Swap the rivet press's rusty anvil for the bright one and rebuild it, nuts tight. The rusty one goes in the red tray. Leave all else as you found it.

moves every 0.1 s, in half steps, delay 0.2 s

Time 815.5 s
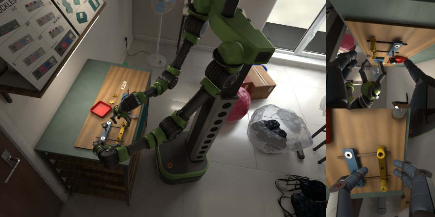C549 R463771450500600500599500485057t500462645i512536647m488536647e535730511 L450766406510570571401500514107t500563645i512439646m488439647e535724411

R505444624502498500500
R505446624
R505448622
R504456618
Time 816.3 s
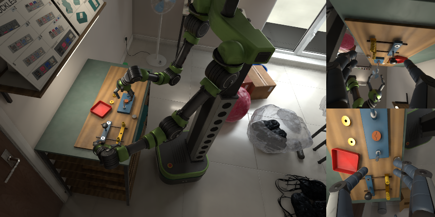C549 R464756489500600500599500486057t500462645i512536647m488536647e542741531 L450766406510570571401500514107t500563645i512439646m488439647e535724411

R503586565
R503582554
R503564542
R504544530
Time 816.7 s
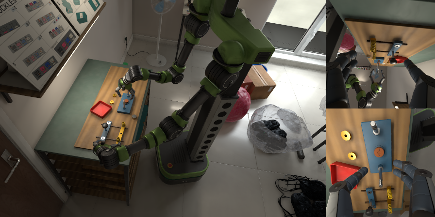C549 R464767501500600500599500486057t500462645i512536647m488536647e549744540 L450766406510570571401500514107t500563645i512439646m488439647e535724411

R504526518
hold
hold
hold
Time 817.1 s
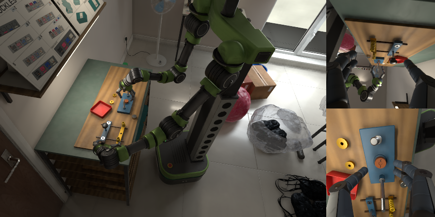C549 R464775505500600500599500486057t500462645i512536647m488536647e554746544 L450766406510570571401500514107t500563645i512439646m488439647e535724411

hold
R501506504t500505500i500495499m500494499
R499514506
R499528506t500505500i500495500
R501536506t500505500i500496500m500495500
